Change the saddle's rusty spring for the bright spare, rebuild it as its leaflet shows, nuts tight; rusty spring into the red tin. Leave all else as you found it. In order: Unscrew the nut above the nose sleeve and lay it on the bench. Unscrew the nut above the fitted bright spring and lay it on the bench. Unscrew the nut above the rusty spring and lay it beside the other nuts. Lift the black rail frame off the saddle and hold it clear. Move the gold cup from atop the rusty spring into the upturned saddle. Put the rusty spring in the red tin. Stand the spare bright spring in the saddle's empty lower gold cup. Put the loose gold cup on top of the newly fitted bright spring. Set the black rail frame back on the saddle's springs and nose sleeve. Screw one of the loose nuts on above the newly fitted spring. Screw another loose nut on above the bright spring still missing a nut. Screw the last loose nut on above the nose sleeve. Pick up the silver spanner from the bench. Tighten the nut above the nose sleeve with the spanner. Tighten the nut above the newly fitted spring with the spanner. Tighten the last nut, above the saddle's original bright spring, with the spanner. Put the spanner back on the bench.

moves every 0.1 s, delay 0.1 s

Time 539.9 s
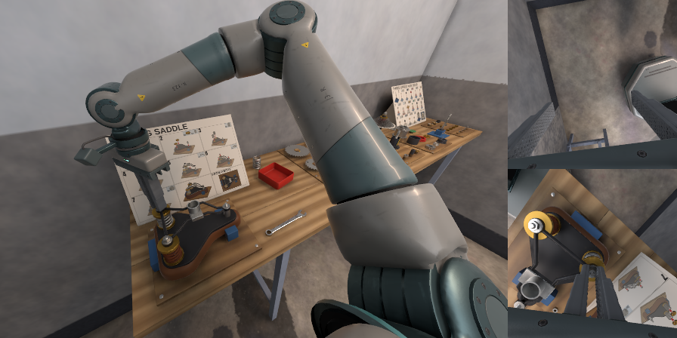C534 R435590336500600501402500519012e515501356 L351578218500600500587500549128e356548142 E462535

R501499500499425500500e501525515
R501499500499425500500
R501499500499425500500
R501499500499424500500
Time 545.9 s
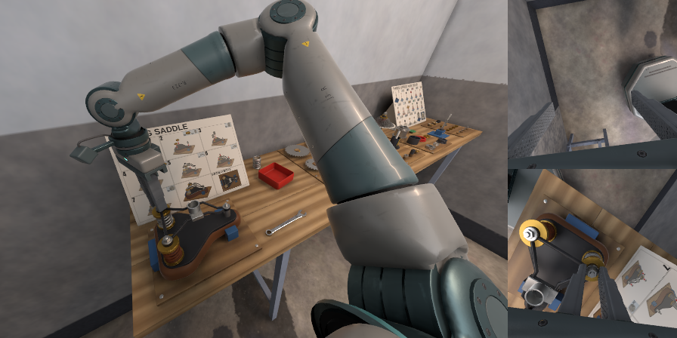C534 R435590337500600500419500558021e515498354 L351578218500600500587500549128e356548142 E462535

R501499500500500500479
hold
hold
hold
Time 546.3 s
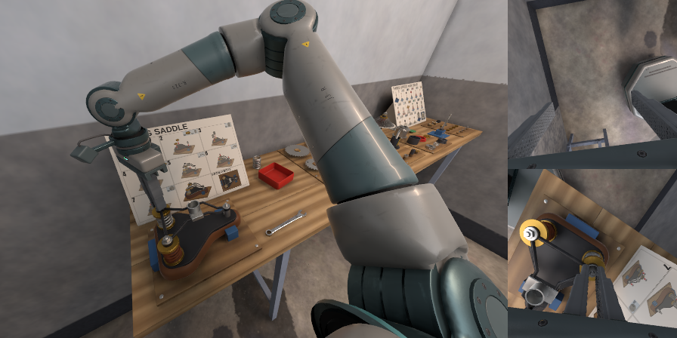C534 R435590337500600500419500558012e515498354 L351578217500600500587500549128e356548142 E462535

R501499499500496501500
R501499499500476501500
R501499499500452500500e500515510
R501499500500434500500
R501499500500426500500
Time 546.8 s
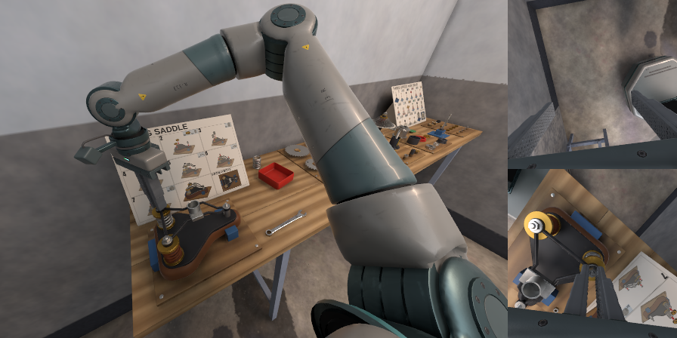C534 R435590337500600500405500530012e515502356 L351578217500600500587500549128e356548142 E462535

R501499500500424500500
R502499500499424501500e501525514
R502499500499424500500
R502499500499425500500
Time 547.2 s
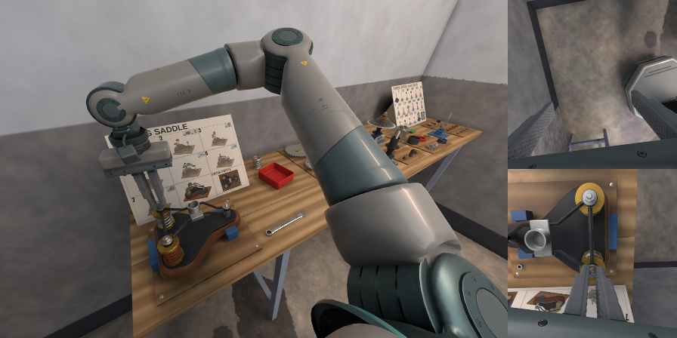C534 R435590337500600500415500447012e516509361 L351578217500600500587500549128e356548142 E462535

R502499500500425500500
R501499499500424500500e498521509
R502499499500424500500
R502499500500424500500
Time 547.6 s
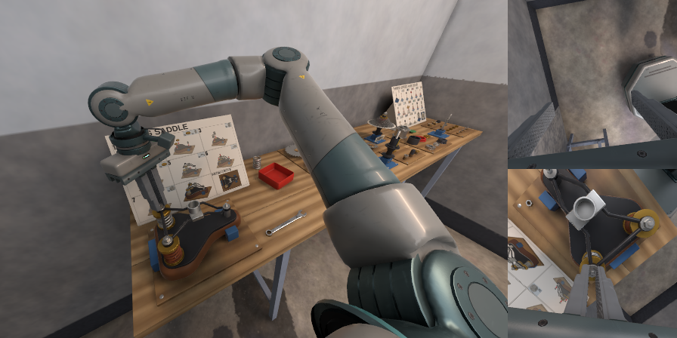C534 R435590337500600500486500401012e516517364 L352578217500600500587500549128e356548142 E462535

R502499500500424500500e497519506
R502499500500424500500
R502499500500424500500
R502499500500424500500e497517505
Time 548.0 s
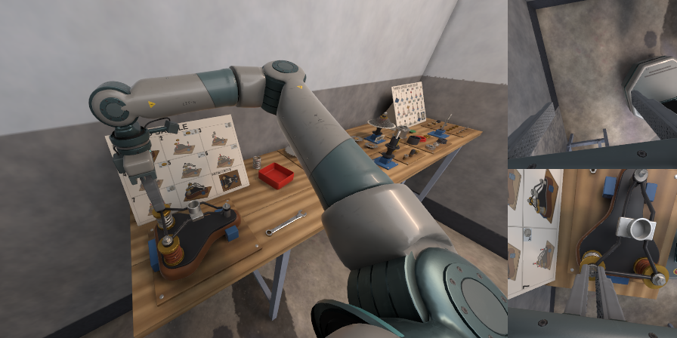C534 R435590337500600500567500426012e515523366 L352578217500600500587500549128e356548142 E462535

R502499500500424500500
R502499500500424500500
R502499500500424500500
R502499500500425500500e495514502
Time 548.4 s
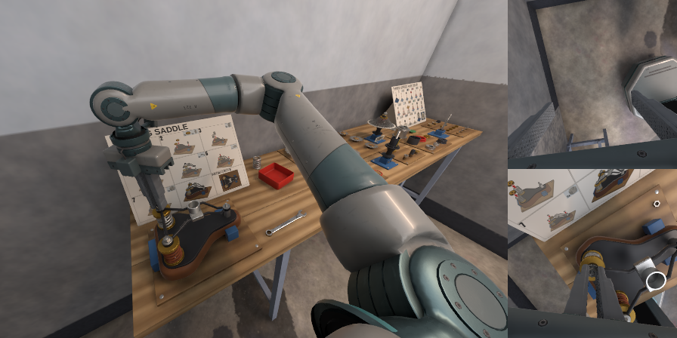C534 R435590337500600500599500515012e514529368 L352578217500600500587500549128e356548142 E462535

R502499500500425500500
R502499500500424500500
R501499500500424500500
R501499500500428500500e494512501
